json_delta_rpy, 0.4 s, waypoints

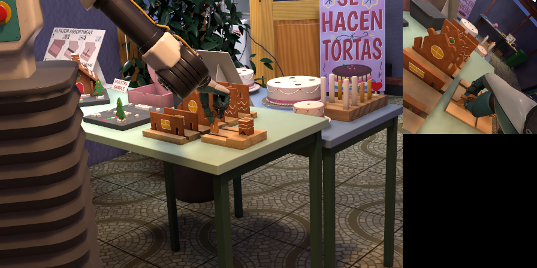R 370 -515 73, 3 -2 -100, 67 -74 3, 3, tips 15 39 124, 23 57 125, 6 56 125, -10 40 60, -21 38 54. Base. Camera -1335 -313 536, 95 -9 -29, -11 -99 -7

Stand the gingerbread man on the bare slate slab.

{"arm": {"position": {"x": 20.0, "y": 97.7, "z": 90.1}, "rotation": {"roll": 0.4, "pitch": -0.3, "yaw": 7.0}, "grip": 0.00, "thumb": {"thumb_x": 2.0, "thumb_y": 19.8, "thumb_z": -8.1}, "index": {"index_x": -1.7, "index_y": -9.5, "index_z": -3.8}, "middle": {"middle_x": -0.7, "middle_y": -9.5, "middle_z": -4.6}, "ring": {"ring_x": -0.2, "ring_y": 0.3, "ring_z": -0.2}, "little": {"little_x": 0.7, "little_y": -0.2, "little_z": -0.2}}}
